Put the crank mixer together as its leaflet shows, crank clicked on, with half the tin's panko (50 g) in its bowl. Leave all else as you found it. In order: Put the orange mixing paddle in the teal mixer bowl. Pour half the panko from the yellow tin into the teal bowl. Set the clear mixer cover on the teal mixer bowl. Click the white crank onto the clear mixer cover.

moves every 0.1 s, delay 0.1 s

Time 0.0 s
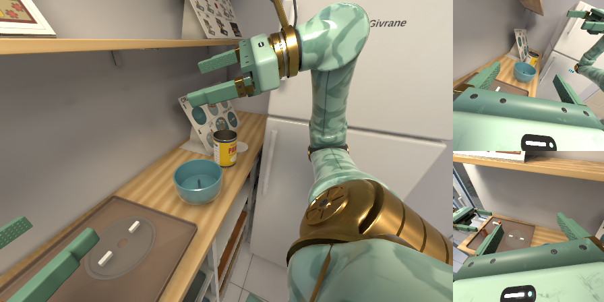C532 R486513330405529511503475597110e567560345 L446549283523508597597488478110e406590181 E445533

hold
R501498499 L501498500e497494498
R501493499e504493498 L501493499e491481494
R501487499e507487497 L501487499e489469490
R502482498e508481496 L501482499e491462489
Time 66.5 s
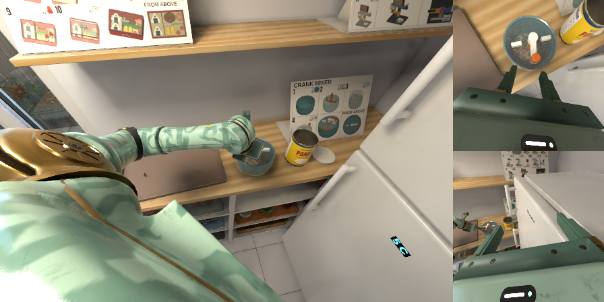C548 R613508248518529594596474489110e614549154 L519616351524585546589500453047e435582330 E540549

L470476497500500500534
L464471496
L467473495e469474501
L480483497
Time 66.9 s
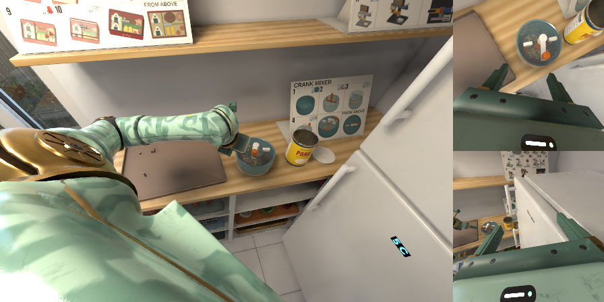C548 R613507248518529594596474490110e615549154 L505605349525585546588500453081e422572332 E540549

hold
hold
hold
hold
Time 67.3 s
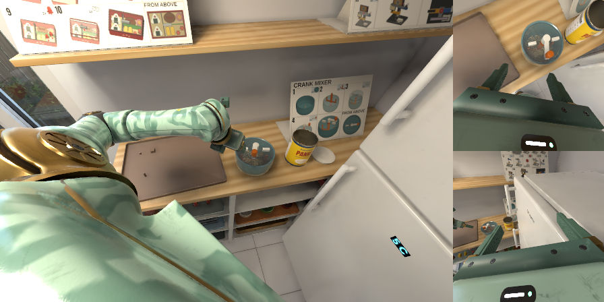C548 R613508248518529594596475489110e614549154 L504604349524585546588500453081e420570332 E540549

hold
hold
hold
hold
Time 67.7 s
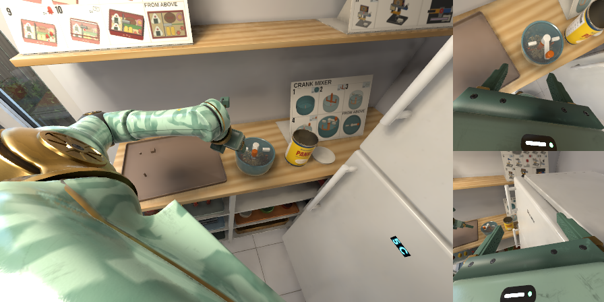C548 R613508248518529594596474489110e614549154 L504604349524585546588500453081e420570332 E540549

hold
hold
hold
hold
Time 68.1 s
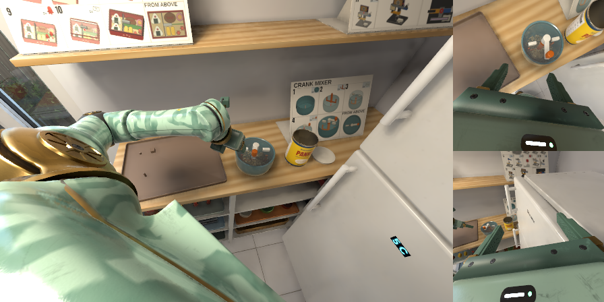C548 R613508248518529594596474489110e614549154 L504604349524585546588500453081e420570332 E540549

done
